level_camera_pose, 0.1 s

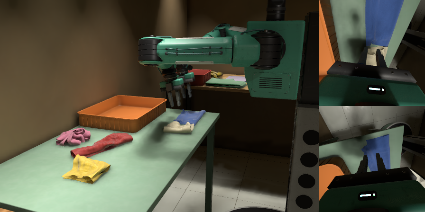R 151 387 1690, 19 98 -8, 90 -20 -38, 26. L 77 388 1503, 18 98 -7, 91 -20 -37, 26. Base. Camera 489, 0 26 97, 100 1 0
R538597673519598492590480462026 L519597626518598493591480463026 B500500500

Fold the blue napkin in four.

R538597673518598491590480462026 L520598627518598494591481463026
